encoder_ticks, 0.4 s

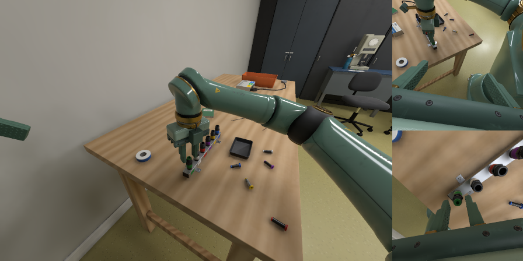R joints 109 28 -75 96 -136 129 5, 563 -110 878, 1 2 -100, 28 -96 -1, 30. L joints 92 44 -17 124 -99 118 -42, 406 143 1082, 5 -77 -64, -100 -1 -6, 110. Torso joints 136. Camera 252 -28 1184, 79 -27 -55, -32 -95 0
3290,2364,1190,3140,502,3521,2106,30,3100,2544,1857,3461,918,3386,1568,110,136

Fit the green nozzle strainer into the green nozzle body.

3333,2376,1205,3168,511,3540,2115,46,3100,2544,1856,3462,918,3386,1569,110,136
